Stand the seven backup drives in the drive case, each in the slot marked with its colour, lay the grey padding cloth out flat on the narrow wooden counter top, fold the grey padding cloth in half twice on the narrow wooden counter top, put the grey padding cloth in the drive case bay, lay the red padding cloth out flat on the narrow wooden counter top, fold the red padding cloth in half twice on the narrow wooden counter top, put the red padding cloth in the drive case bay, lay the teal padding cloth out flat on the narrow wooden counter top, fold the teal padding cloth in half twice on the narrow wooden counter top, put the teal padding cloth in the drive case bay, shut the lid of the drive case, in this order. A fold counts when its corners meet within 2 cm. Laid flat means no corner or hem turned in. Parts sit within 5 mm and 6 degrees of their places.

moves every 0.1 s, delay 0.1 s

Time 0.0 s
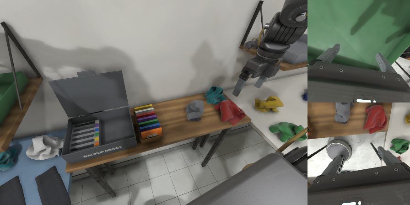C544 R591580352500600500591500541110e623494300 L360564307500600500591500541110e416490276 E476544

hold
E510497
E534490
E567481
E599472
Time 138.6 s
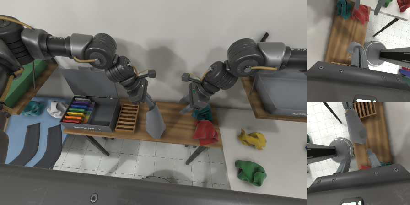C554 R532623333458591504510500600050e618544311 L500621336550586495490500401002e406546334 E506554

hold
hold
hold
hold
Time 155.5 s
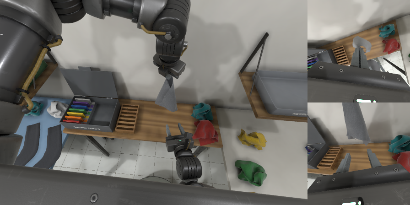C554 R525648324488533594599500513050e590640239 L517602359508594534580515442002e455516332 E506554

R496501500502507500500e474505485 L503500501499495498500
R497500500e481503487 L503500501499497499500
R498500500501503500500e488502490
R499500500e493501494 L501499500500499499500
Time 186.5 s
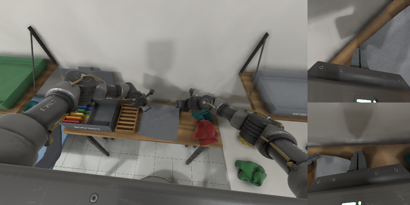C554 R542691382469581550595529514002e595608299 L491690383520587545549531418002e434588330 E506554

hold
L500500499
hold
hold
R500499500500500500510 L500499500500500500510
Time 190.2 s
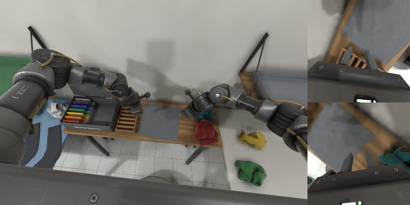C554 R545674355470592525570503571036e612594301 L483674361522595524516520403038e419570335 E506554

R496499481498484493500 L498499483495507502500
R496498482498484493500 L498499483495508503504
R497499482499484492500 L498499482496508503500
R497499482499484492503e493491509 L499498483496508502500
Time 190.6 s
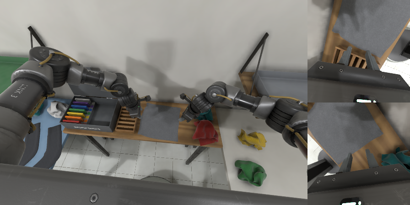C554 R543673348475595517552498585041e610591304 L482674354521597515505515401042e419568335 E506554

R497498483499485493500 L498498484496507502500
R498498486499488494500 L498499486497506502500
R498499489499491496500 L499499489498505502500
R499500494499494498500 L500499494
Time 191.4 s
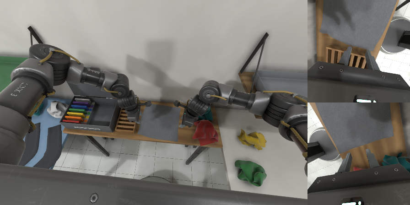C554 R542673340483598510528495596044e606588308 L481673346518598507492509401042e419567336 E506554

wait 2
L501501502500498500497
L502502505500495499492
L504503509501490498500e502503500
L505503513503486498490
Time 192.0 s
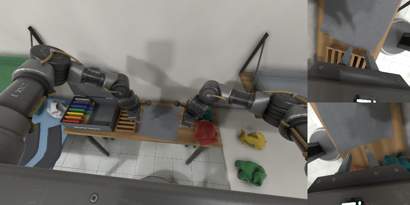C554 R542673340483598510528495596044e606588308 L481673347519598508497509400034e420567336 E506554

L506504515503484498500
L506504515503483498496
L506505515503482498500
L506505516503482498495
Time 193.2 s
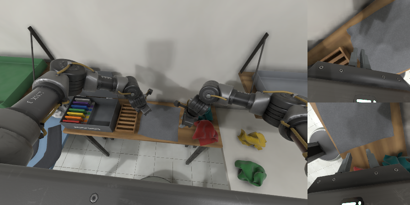C554 R542673340483598510528495596044e606588308 L488679366512594533565517426009e428578334 E506554

L505504515503483497500
L505505515503483498500
L505507515503485498500e518508498
L504509513502488499500
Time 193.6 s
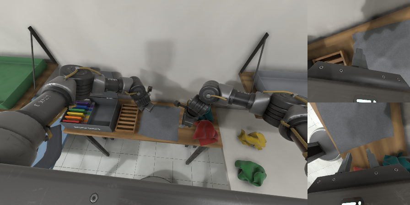C554 R542673340483598510528495596044e607588307 L491681373507592538581517445000e434583332 E506554

L503512512501493499500
L502515511
L501517510501499500500
L500514510
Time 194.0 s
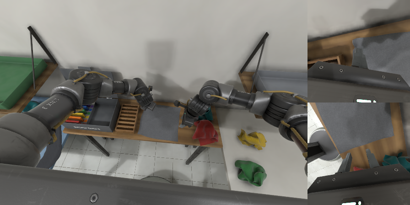C554 R542673340483598510528495596044e606588308 L492687378504592540586517452000e440586331 E506554

L499510510
L498506510
L497503510
L496501510
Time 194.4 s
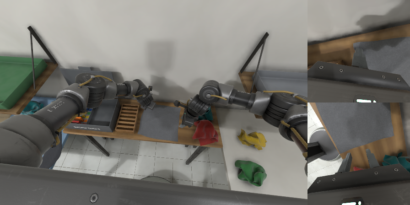C554 R542673340483598510528495596044e606588308 L491691382504591540586517453000e444590329 E506554

L495500510
L495500509
L496500509
L495499510
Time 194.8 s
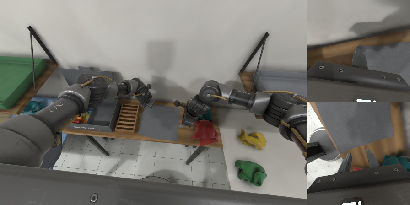C554 R542673340483598510528495596044e606588308 L489691386504591541586517453000e445590329 E506554

L495497508
L496494506
L496488503
L497484500500500500510
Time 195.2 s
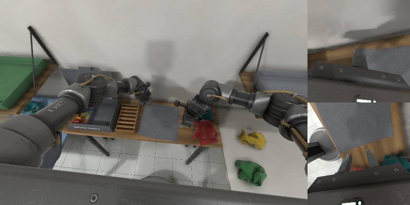C554 R542673340483598510528495596044e606588307 L488688389504591541586517453000e444588330 E506554

L497481497500501500506e488484508
L498482495499502500509
L497485493499506501500
L498489489498510502510
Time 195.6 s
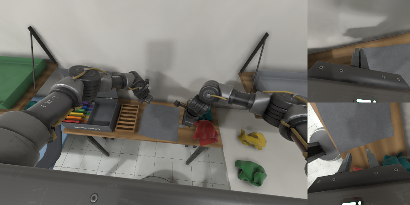C554 R542673340483598510528495596044e606588308 L487681387505592540584517449008e439582333 E506554

L497493486497513503500
L498496483496515503505
L498497483496517504500
L498498482496518504505
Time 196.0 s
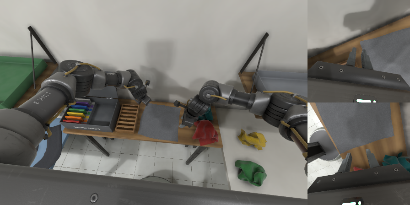C554 R542673340483598510528495596044e606588307 L486679382508593535574518435017e435579334 E506554

L498497483497518504500
L498497483496517503505
L498497482496517503500e495490503
L497498482496517504505e497489503
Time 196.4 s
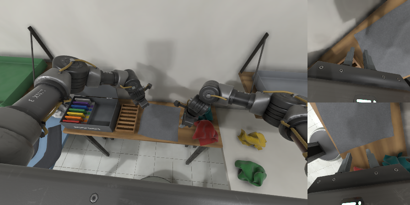C554 R542673340483598510528495596044e606588308 L485678374511595528554518418027e431576335 E506554

L498497483497517504500e498489503
L498497482496517503505e499491503
L497497483496517503500
L497497482496517504505
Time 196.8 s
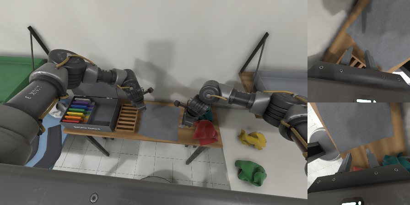C554 R542673340483598510528495596044e606588308 L484677367512597520531516406037e430571336 E506554

L497497482496517504500
L498497483496517504500
L497498483497517503500
L497498484497516503500
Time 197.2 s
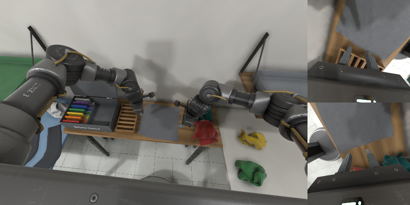C554 R542673340483598510528495596044e606588308 L483676360511599512507512401042e430568337 E506554

L497498488497512503500
L499498492498508502503
hold
L500500498
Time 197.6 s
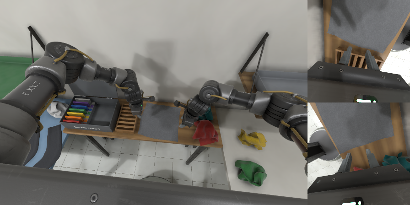C554 R542673340483598510528495596044e606588308 L482675356510599508491509401042e430566337 E506554

hold
hold
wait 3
R499501496500499498495 L500501495500501501493
R497503492500498497489 L499502489499502501488
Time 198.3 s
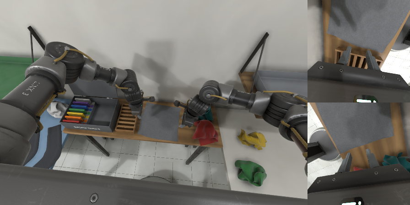C554 R542673340483598510528495596044e606588308 L482675356509599508491509401045e430566337 E506554

R493506485499497496500 L499504480499503502500
R491509480498496494489 L498506473499503503487
R490510476498495493500 L499507468499504504500
R491511475498495492500e477501509 L499507467499505504500
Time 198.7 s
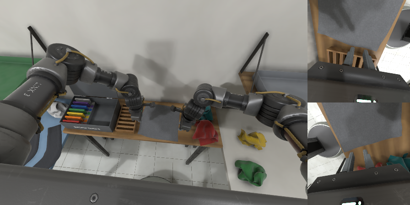C554 R539676332491599508522495597028e601590309 L482678345506600506486507401027e431568337 E506554

R490512476498495493500e475497511 L499508469499504504500
R491513480498496494500e476495511 L500510473499504504500
R494515484498497495500 L500514479
R496517489 L499516486
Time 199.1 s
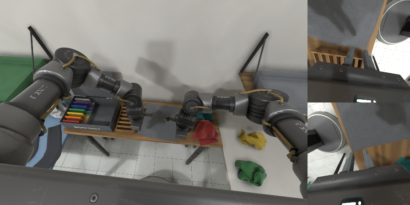C554 R535682323499600505516495599028e592590313 L481682334501600505480505402027e434572336 E506554

R497518493 L499518492e499518495
R498517496 L500517495e497522493
R499514497 L500514497e497518494
R499509498 L500509499500500500500e498511496
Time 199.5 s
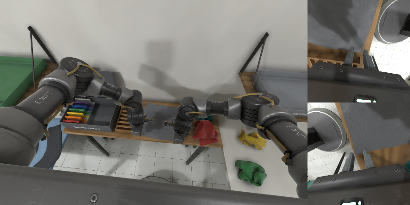C554 R534688321500600504515496599028e589594311 L481688332501600505480505402027e434578334 E506554

Le500504499
R500501499 L500501500
hold
hold
R500502500 L500501500
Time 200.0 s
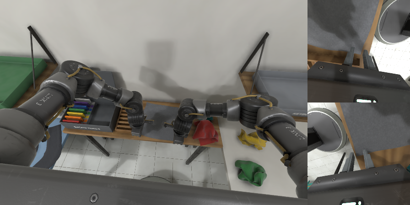C554 R534690321500600504516496599028e589595311 L481690331501600504480505402027e434580333 E506554

R500503500 L499503500
R501505501 L498505501
R501506501 L498506501
R501506501 L499506501
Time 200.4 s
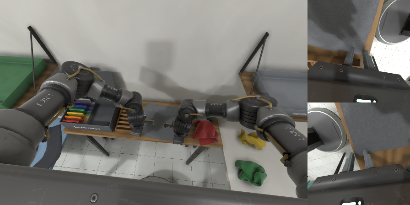C554 R534691321500600504515496599028e589595310 L481691332501600505480505402027e434581333 E506554

R500504501 L499505501
hold
R500501500
hold
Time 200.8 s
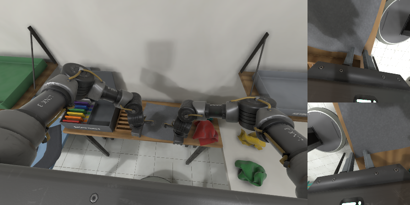C554 R535692322500600504515496599028e589596310 L480692332501600504480505402027e433582333 E506554

hold
R500501500500500500493 L500501500500500500494
hold
hold
hold
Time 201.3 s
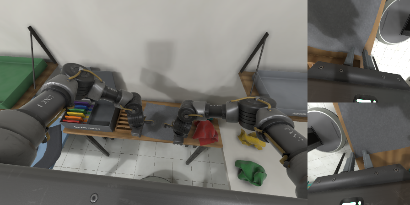C554 R534692322500600505515495599021e589596310 L480692332501600505480505402021e433582333 E506554

R500501500500500500494 L500501500500501500494
hold
hold
hold
R501501500499500500494 L499501500500500500495
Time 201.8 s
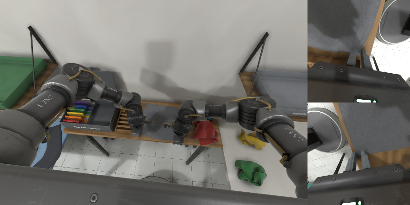C554 R534692322500600505515495599016e589596310 L480692332501600505479505402016e433582333 E506554

hold
hold
hold
R501502500500500499497 L500501500499500501496
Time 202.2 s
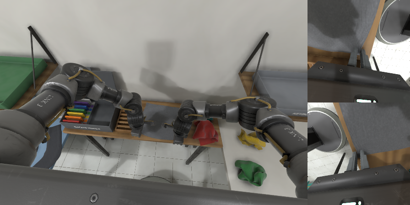C554 R534692321500600504515496599011e589596310 L480692332501600505479505402011e433582333 E506554

R501502500500500499497
L500501500500500500500
R501502501500500500500
L500501500500500500495
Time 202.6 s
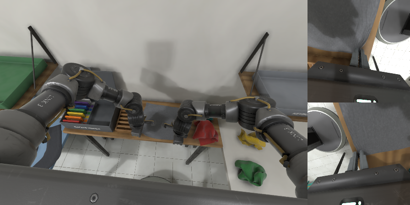C554 R534692321501600504515496599008e589596310 L480692332501600504479504402005e434582333 E506554

hold
R501502500
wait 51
R501500501 L500500501
R501498501 L500498501
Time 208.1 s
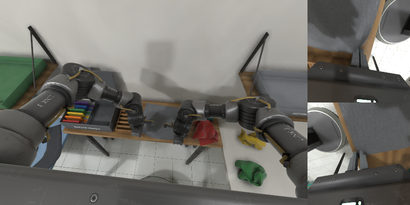C554 R534692322500600505515495599008e589596310 L480692332501600505480505402002e434582333 E506554

R501496501 L500495501
R501493501500500500495 L500492502
R500492502 L500491502
R500492502 L500492501
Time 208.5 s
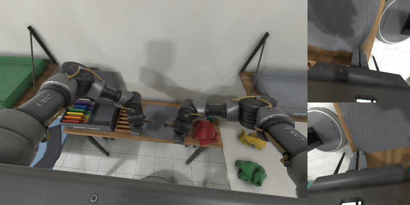C554 R535690322500600504515496599006e589595311 L480690333501600504479504402002e433580333 E506554

R500493501 L500494501
R500495501 L500495501
hold
hold
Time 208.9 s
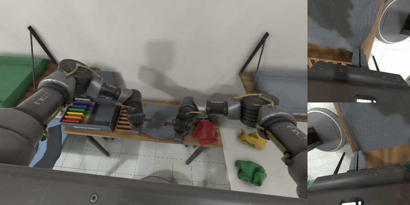C554 R535688322500600504515496599002e589594311 L480688333501600504479504402002e433579334 E506554

hold
R500497502 L501498502
R501495504 L501495504
R502491508501501500500 L502491508
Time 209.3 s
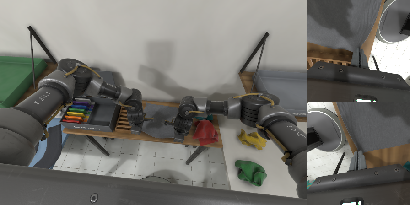C554 R535687323500600504515496599002e589593311 L481687333501600504479504402002e433579334 E506554

R502488511 L502488511501500500500
R503484514501501500500 L503485514
R503483516501502500500 L504483516501500500500
R503482518502502500500 L504482518502500500500
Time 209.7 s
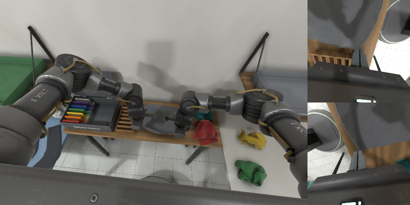C554 R536682328500600506517494598002e590590313 L481682338501600505479505402002e433575335 E506554

R503484519502501499500 L504483519503500500500
R504485521504501499500e501485506 L504485520504500500500e504485503
R504487522505501500500e502486505 L505487522505500499500
R505488524506500500500 L506488524506500499500
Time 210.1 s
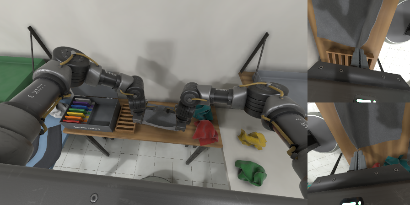C554 R537675336501600510519490598002e591585315 L483675346501600510479510403002e434570337 E506554

R505490524506500499500 L506490524506500499500
R505491526507500499500 L506491525507500499500
R504494525507500499500 L505494524507500499500
R505499525508500499500 L505498524508500499500
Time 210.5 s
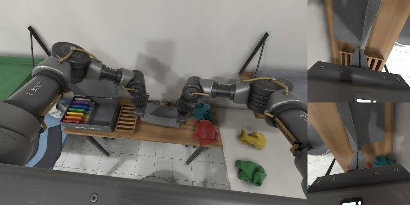C554 R539672346502598518518482597002e591581317 L486672356502598518480518404002e435566337 E506554

R505503525509500499500 L505502524509500499500
R505506524510500499500 L505507524509500499500
R505508524510500499500 L505509525510500500500e511506499
R505511524510500500500 L506510524510500499500
